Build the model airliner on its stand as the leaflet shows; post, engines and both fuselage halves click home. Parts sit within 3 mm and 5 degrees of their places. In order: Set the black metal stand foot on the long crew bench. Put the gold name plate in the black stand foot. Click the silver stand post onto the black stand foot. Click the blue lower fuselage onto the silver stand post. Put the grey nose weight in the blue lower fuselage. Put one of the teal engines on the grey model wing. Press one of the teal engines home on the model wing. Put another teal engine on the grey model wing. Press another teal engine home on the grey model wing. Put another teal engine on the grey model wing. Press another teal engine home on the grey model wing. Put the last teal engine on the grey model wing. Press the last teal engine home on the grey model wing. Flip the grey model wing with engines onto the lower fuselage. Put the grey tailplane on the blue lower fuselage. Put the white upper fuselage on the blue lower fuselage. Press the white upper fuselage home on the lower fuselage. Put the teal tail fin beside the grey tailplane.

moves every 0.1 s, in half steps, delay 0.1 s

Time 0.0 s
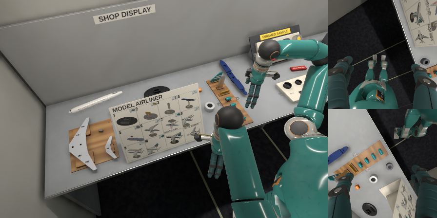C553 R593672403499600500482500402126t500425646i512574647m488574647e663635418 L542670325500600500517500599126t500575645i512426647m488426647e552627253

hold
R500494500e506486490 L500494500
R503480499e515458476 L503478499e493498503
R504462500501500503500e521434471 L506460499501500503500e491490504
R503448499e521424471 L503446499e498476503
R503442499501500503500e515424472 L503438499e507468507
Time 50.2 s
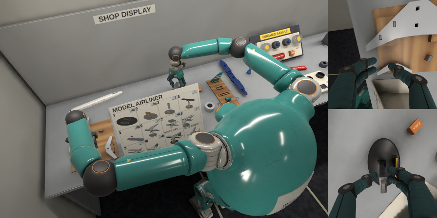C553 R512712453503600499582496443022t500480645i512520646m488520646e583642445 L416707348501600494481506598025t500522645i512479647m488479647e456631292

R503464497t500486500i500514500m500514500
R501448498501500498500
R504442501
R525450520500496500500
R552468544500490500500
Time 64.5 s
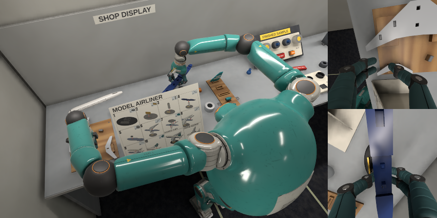C553 R512702453491600503418491557019t500482642i512518645m488518645e592642451 L416708348501600494481506598025t500522645i512479647m488479647e456631292

hold
R499500502
hold
hold
hold
R500500500
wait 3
Rt500530484i500475489m500476489
Rt500515494i500488496m500488496
Rt500499500i500500501m500500501
Rt500499500i500501500m500501500
Rt500498500i500503500m500503500
Rt500498499i500503499m500504499
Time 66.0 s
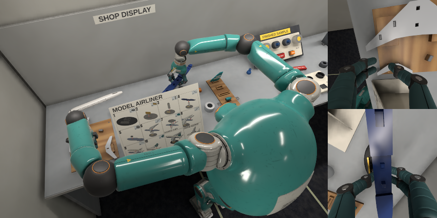C553 R512702453491600503418491557024t500479643i512520646m488520646e592642451 L416708348501600494481506598025t500522645i512479647m488479647e456631292

Rt500490501i500510500m500511500
Rt500485502i500512501m500512501
Rt500489502i500510501
hold
Rt500498501
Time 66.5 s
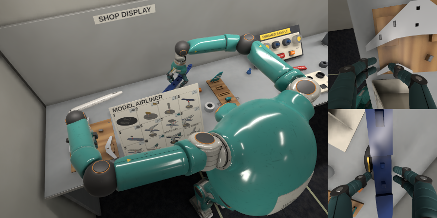C553 R512702453491600503418491557049t500466645i512532647m488532646e592642451 L416708348501600494481506598025t500522645i512479647m488479647e456631292

R500490500
R500474500i500501500m500501500
R511456506498502499500
R527444511
R549438519500500497500
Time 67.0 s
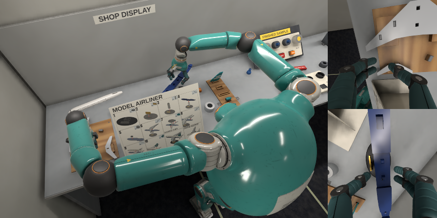C553 R514695453491600503419492558052t500465646i512534646m488534647e593639451 L416708348501600494481506598025t500522645i512479647m488479647e456631292

R570440525 L500500500
R580442528498500496500
R583444528
R581442529498500496500
R581444529
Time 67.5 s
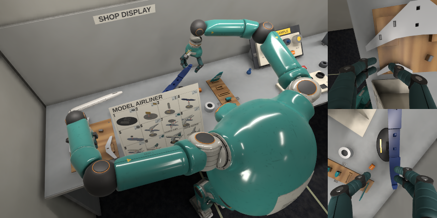C553 R534679460493600502418493558052t500465646i512534646m488534647e609631456 L416708348501600494481506598025t500522645i512479647m488479647e456631292

R581444529498500496500
R581444529
R583444528498500496500
R584446529e566476494
R584446529499500494500e562474490
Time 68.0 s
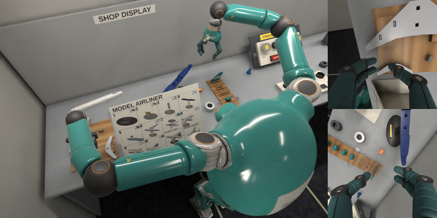C553 R556664467496600501418496558052t500465646i512534646m488534647e628625458 L416708348501600494481506598025t500522645i512479647m488479647e456631292

R584448529e554478490
R581448529498500496500e553484489
R581448529498500496500e550484486
R574454526
R564458523500500497500
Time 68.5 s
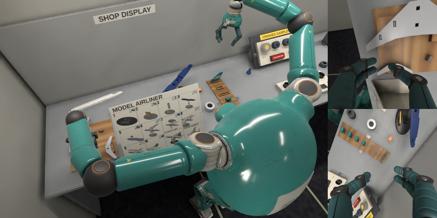C553 R579650475499600500418499557052t500465646i512534646m488534646e644619454 L416708348501600495481506598025t500522645i512479647m488479647e456631292

R552468518
R542474515500500497500e522488489
R530482511e517484488
R519488505e510486490
R510492503e505490494
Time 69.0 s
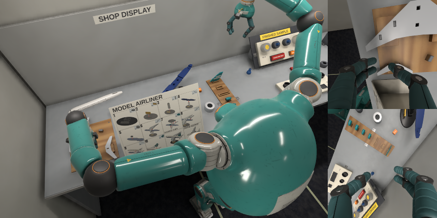C553 R591643479500600499418501557052t500465646i512534646m488534646e651616451 L416708348501600494481506598025t500522645i512479647m488479647e456631292

hold
R502504501
R500498500
hold
hold
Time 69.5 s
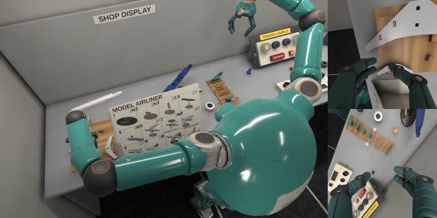C553 R592642479500600499418501557052t500465646i512534646m488534647e652615451 L416708348501600494481506598025t500522645i512479647m488479647e456631292

hold
B499505495
B498512488
B496520480
B495526474
B495531470
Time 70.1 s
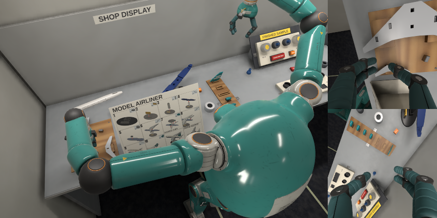C553 R593642476500600499420501560052t500465646i512534646m488534646e652615445 L413707351500600494484506599025t500522645i512479647m488479647e451631293

B495532468
B495531469
B495528472
B496522477
B497515484
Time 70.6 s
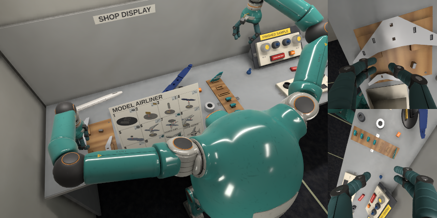C553 R594642464500600499427501569052t500465646i512534646m488534646e650615427 L401708360500600494496506600025t500522645i512479647m488479647e433631299

B499507492
hold
hold
hold
hold
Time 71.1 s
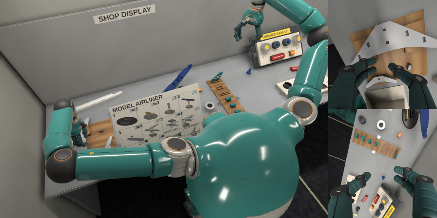C553 R595642461500600499430501571052t500465646i512534646m488534646e650615422 L399708363500600494499506600025t500522645i512479647m488479647e429631301

hold
hold
hold
L508504518
L514510537
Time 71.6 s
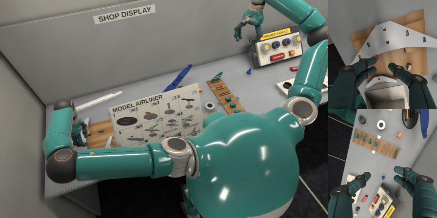C553 R595642461500600499429501571052t500465646i512534646m488534647e650615422 L399708363500600494499506600025t500522645i512479647m488479647e429631301

L521516557
L524520568500502500500
L527522567
L524520561
L519516549
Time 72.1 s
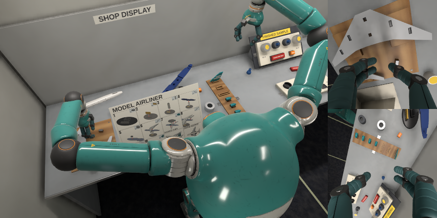C553 R595642461500600499430501571052t500465646i512534646m488534646e650615422 L404712377500600494500506600025t500522645i512479647m488479647e426636312

L516516538
L512512525
L508508515
hold
L501502503
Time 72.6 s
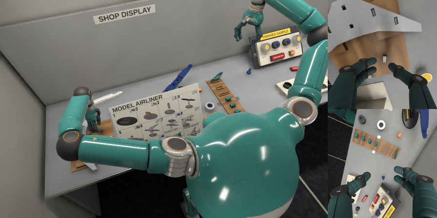C553 R595642461500600499429501571052t500465646i512534646m488534646e650615422 L408716386500600494500506600025t500522645i512479647m488479647e426639320

hold
L500500500
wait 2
L499516502
L499534502501500498500
L499540502
